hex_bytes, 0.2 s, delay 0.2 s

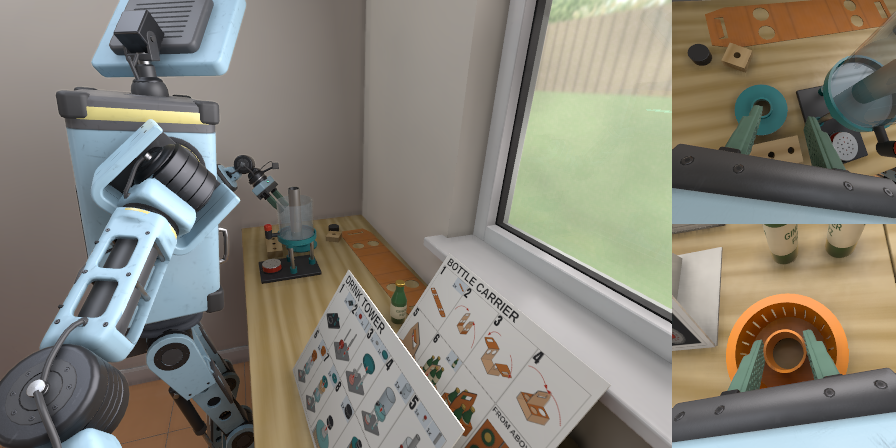R 35 603 132, 58 77 27, 43 0 -90, 46. L -208 456 1227, 63 77 -11, -16 -1 -99, 51. Base. Camera 641, -1 40 92, 100 1 0

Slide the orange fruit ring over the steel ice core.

8E87FA70B8088037F2ACE800800800800800800883800800800
